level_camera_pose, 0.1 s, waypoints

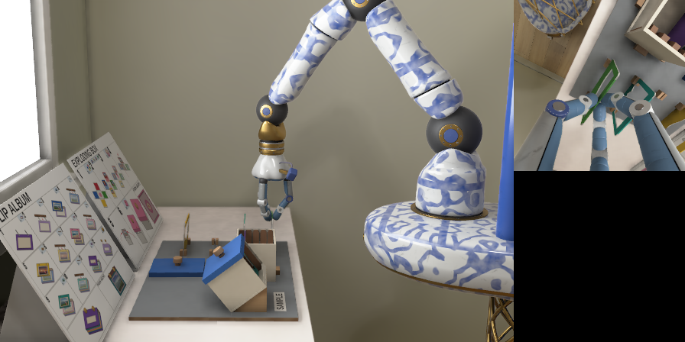R 36 429 1527, 0 100 0, -100 0 0, 5, tips 0 -11 147, 9 6 146, -8 5 148. Base. Camera 528, 0 21 98, 100 -1 0
R509607632500600500400500500005t500500500i500500500m500500500 B500500500

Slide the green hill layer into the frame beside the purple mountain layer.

R509600632500600500400500500000t500509496i489494495m508495494
